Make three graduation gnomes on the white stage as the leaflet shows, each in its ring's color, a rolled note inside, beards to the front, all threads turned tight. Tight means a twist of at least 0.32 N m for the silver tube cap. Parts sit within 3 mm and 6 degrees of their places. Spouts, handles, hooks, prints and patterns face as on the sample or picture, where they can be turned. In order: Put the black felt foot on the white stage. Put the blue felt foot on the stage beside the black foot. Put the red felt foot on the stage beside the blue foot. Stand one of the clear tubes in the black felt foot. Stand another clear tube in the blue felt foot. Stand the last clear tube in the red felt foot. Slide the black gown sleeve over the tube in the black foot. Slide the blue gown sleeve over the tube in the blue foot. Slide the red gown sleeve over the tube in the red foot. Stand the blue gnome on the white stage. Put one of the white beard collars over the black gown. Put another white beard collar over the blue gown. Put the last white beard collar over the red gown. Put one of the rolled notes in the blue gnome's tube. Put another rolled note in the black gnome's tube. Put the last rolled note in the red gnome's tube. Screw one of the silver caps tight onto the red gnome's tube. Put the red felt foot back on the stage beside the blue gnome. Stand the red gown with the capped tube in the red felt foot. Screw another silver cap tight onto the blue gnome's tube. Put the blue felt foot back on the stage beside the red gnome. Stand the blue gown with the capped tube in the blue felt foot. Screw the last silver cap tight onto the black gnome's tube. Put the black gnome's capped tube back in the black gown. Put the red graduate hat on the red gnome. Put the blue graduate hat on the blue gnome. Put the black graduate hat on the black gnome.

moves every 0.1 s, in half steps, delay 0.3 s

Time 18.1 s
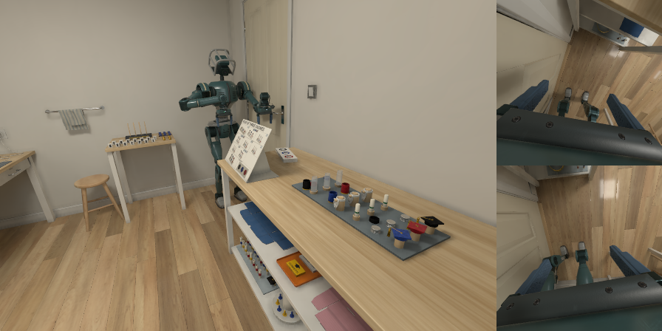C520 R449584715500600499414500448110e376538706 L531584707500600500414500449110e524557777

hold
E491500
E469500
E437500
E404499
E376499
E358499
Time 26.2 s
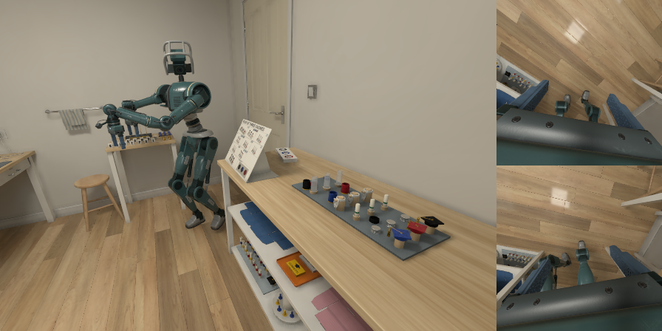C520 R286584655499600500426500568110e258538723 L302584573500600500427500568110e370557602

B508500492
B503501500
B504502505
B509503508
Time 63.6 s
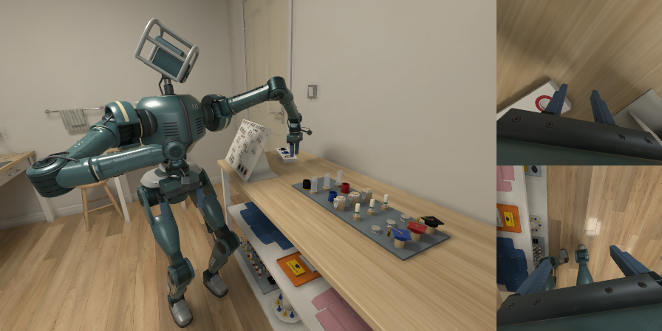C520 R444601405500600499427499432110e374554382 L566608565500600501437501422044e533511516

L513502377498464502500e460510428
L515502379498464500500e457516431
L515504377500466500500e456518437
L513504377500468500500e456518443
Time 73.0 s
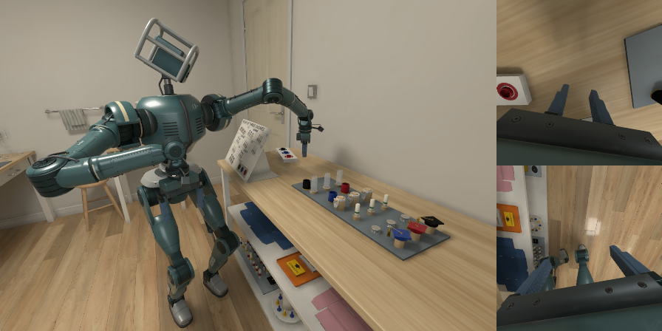C520 R444601405500600499427500432110e374554382 L575601541500600500481500402039e525512497

L493488380498510500500e452496453
L489486379498510500500e450500455
L485486379500510502500e451504459
L482488382500508502500e453506463
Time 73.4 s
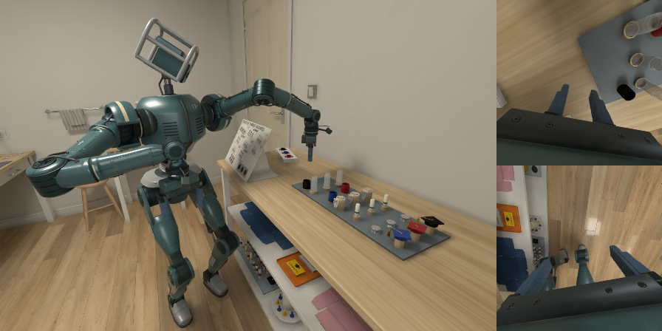C520 R444601405500600499427500432110e374554382 L575598515500600501473501404039e515513483

L481492390500508500500e458508468
L482500411e467510475
L487508432498502500500
L493520461
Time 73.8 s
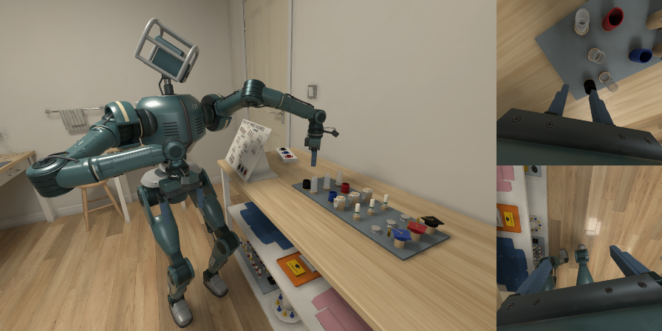C520 R444601405500600499427500432110e374554382 L572595490500600501466500406039e504513474

L498526486
L500518498
hold
hold
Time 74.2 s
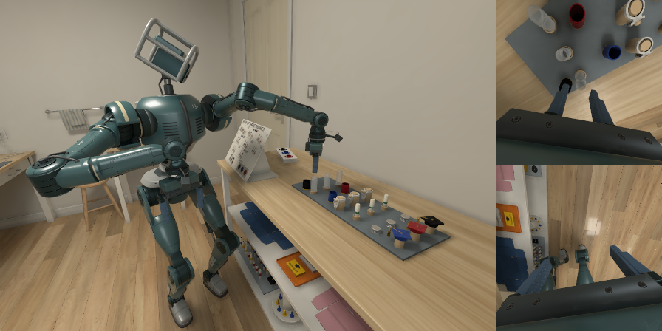C520 R444601405500600499427500432110e374554382 L569597475500600500464500407039e499516470

hold
hold
L498514502
L494530501
L496546501
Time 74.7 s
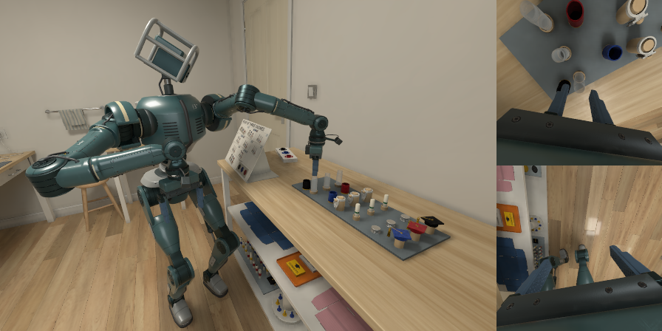C520 R444601405500600499427500432110e374554382 L569599474500600500464500407039e499517470

L500548500
L500542500
L500530500e506514501
L500516500e506504503
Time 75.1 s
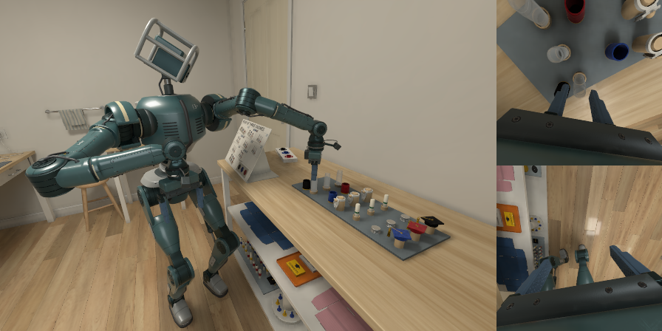C520 R444601405500600499427500432110e374554382 L568606475500600500464500407039e500520469

L500506500e504498503
hold
L500500500500500500480
hold
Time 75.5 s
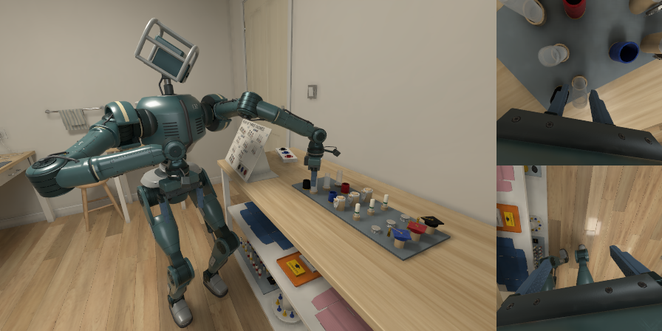C520 R444601405500600499427500432110e374554382 L568612474500600500464500407039e501524470

hold
hold
hold
hold
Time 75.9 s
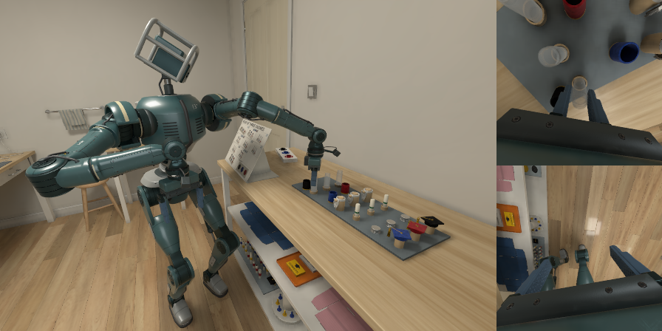C520 R444601405500600499427500432110e374554382 L568612474500600500464500407025e502523470

L500500500500500500493
L500500500500500500504
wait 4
L500474502
L501446506
L504422527
L505418553
L510430584e512446526
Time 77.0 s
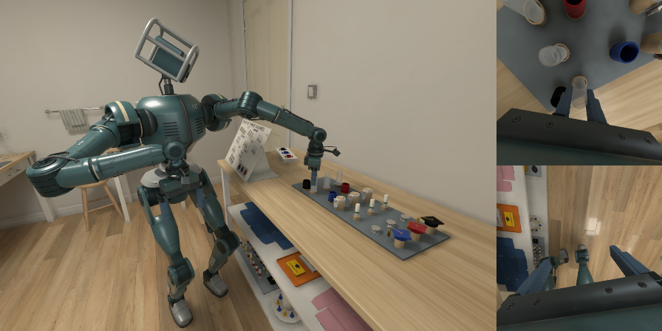C520 R444601405500600499427500432110e374554382 L568610475500600500464500407024e501522470

L513450607
L515468621
L515482625
L517492626e551482552
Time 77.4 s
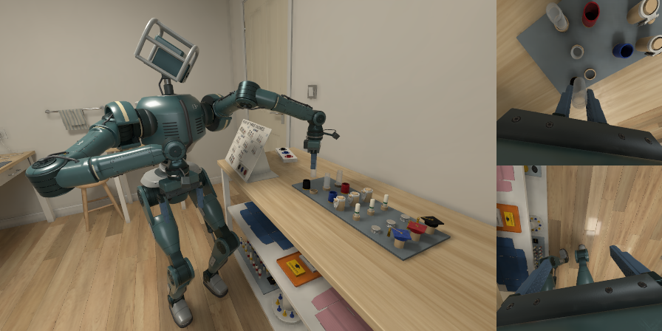C520 R444601405500600499427500432110e374554382 L570594485500600500464500407024e501512472

L516498628e554486558
L514502627e554490562
L510506627e551494566
L506506626e549498570
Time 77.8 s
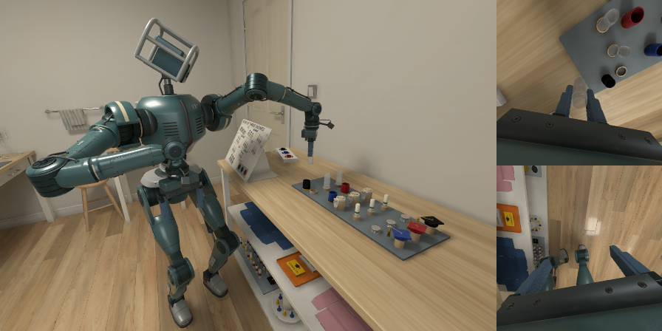C520 R444601405500600499427500432110e374554382 L573589511500600499464499407024e510507482

L500508625e546500573
L494508626e542500575
L490508628e537502580
L486506627500500498500e533502583
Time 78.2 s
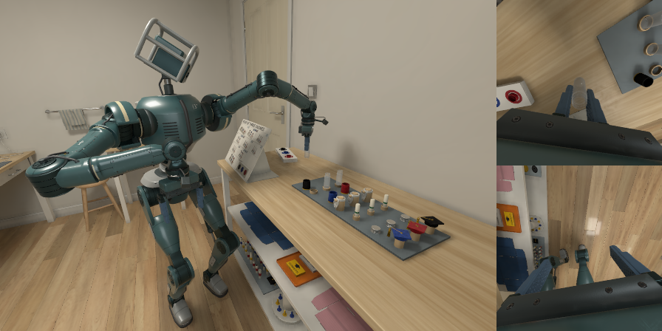C520 R444601405500600499427500432110e374554382 L575590539500600499464499407024e522505497

L482506627501500496500e526502587
L478506626499500494500e521500592
L476508626497500492500e514502599
L474508626497500490500e507502604
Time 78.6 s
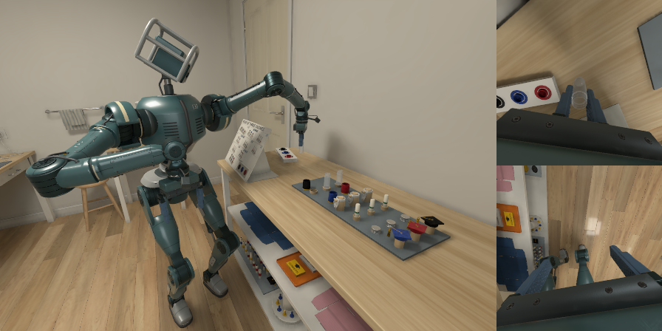C520 R444601405500600499427500432110e374554382 L574591566500600499464499407024e530506514

L470508625497500490500e501506605
L468508625496500487500e495510608
L468508625496500487500e489520607
L468510623496500487500e482530611
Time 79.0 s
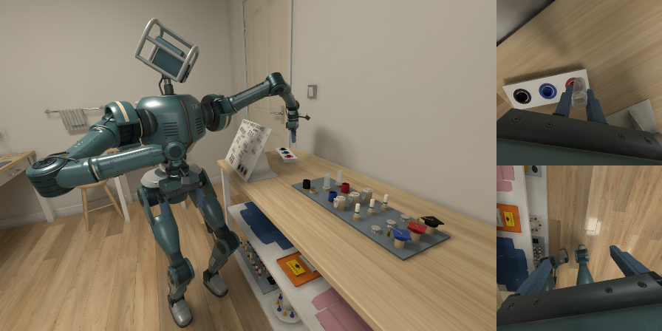C520 R444601405500600499427500432110e374554382 L569593593506600497464500407024e533506535

L469510617498500488500e477536604
L472516599497498490500
L479522578497498490500
L488528545
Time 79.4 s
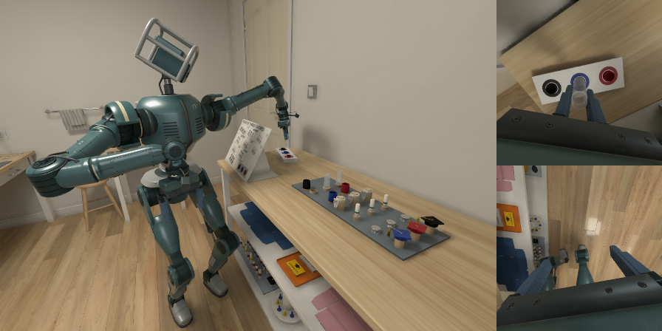C520 R444601405500600499427500432110e374554382 L562594620514599494464499407024e531510559

L494528517499500496500
L499518504
hold
hold
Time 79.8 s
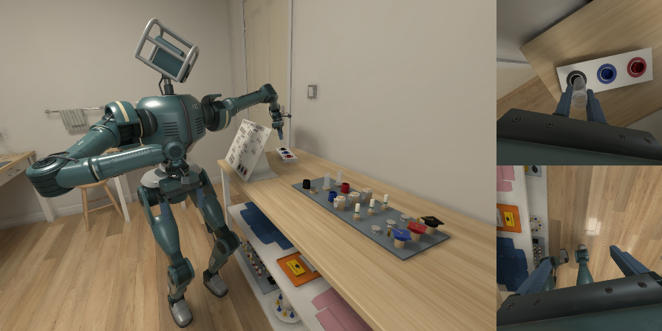C520 R444601405500600499427500432110e374554382 L557599637521597491464500407024e527519574

hold
hold
L500504500
L502508502
L502512502
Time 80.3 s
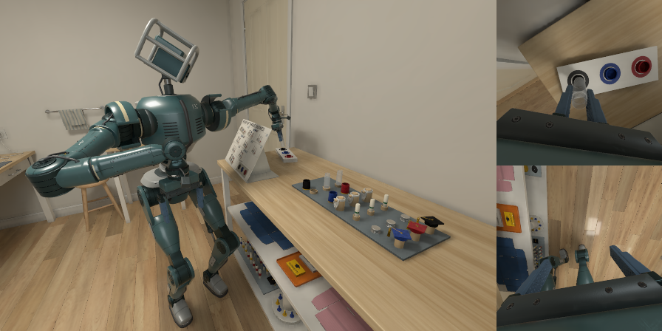C520 R444601405500600499427500432110e374554382 L557601637522597491464500407024e526520576

L500512500
L500510500
L500508500
L496506501
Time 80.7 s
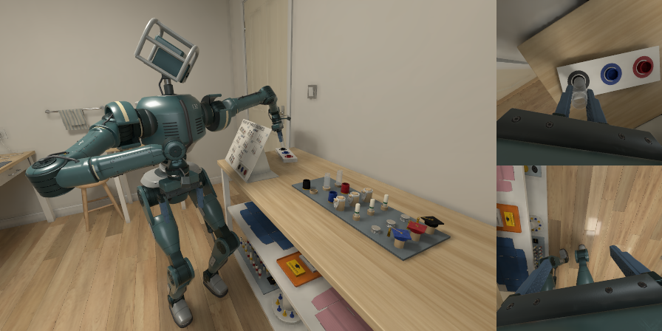C520 R444601405500600499427500432110e374554382 L558603638522597491464500407024e526521576

L493504503502500500500
L498502502505500509500
L504502499507500521500
L509504495510500528500
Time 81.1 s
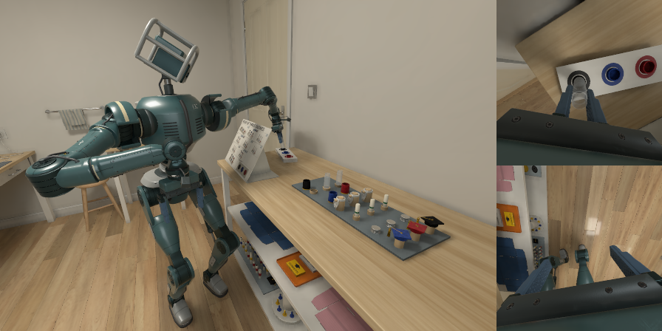C520 R444601405500600499427500432110e374554382 L557605638522597491464500407024e526522577

L511506495510500528500
L507506497508500517500
L502504500501500506500
L500502500
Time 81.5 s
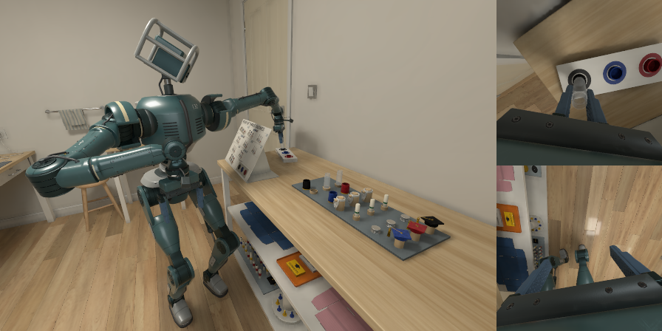C520 R444601405500600499427500432110e374554382 L558605637510599496464500407024e527523575

hold
hold
L502506500502500502500
L502510498501500504500
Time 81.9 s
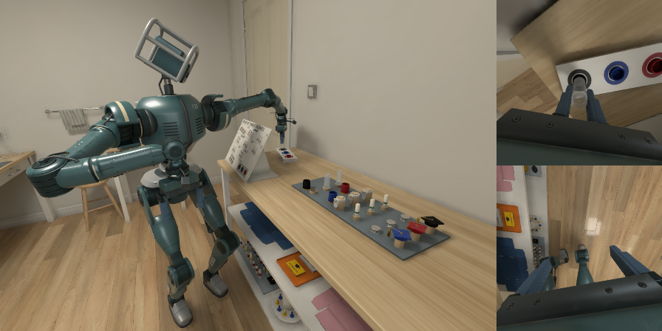C520 R444601405500600499427500432110e374554382 L559606637502600499464500407024e528524574

L502512500501500504500
L502510500
hold
L500504500500500500515
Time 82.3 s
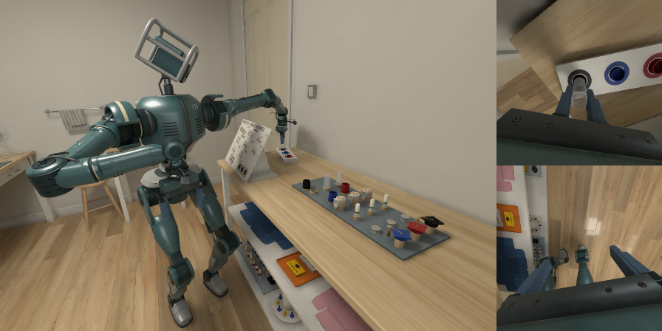C520 R444601405500600499427500432110e374554382 L559606637501600500464500407024e528525574

hold
hold
hold
L500494500
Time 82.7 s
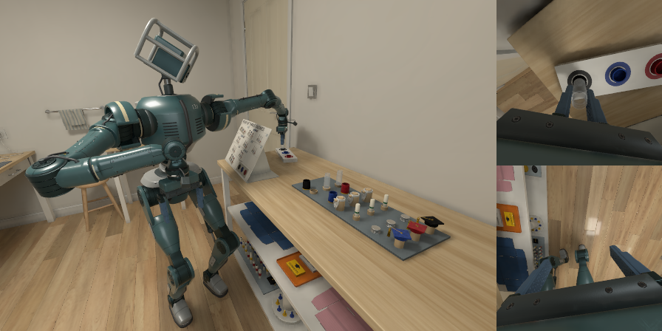C520 R444601405500600499427500432110e374554382 L559608637500600500464500407029e528526575

L502472500
L502450498
L501436490
L503434480e506458469
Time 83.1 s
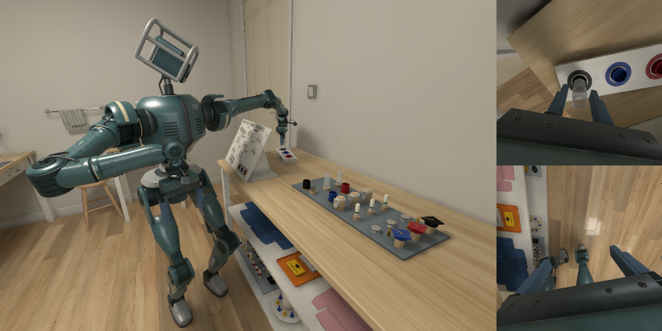C520 R444601405500600499427500432110e374554382 L559608637500600500464500407039e528526575

L510444447
L515462411
L520480386
L521492378
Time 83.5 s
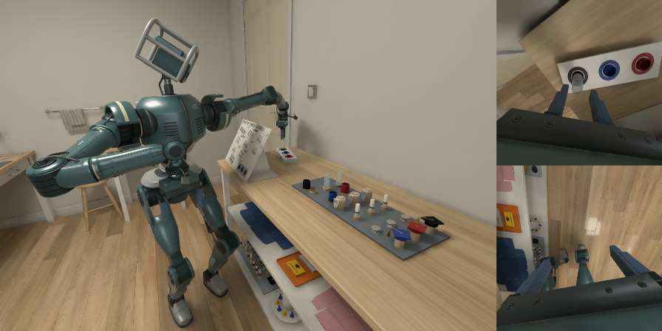C520 R444601405500600499427500432110e374554382 L560595635500600500464500407039e530520570

L522500376e506464400
L522502376e498468403
L522502374
L522504374
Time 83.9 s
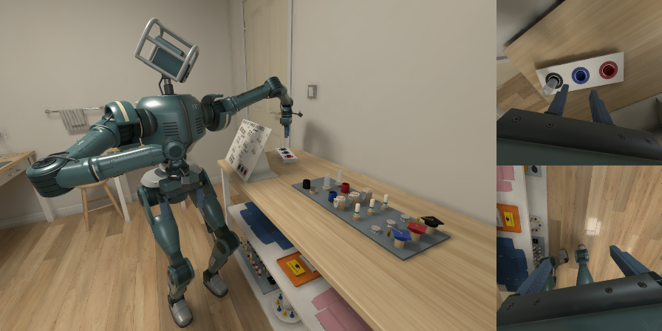C520 R444601405500600499427499432110e374554382 L563590613500600500464501407039e533509549

L522504374
L522502376e480492412
L522502376e475492418
L522502374e473498419
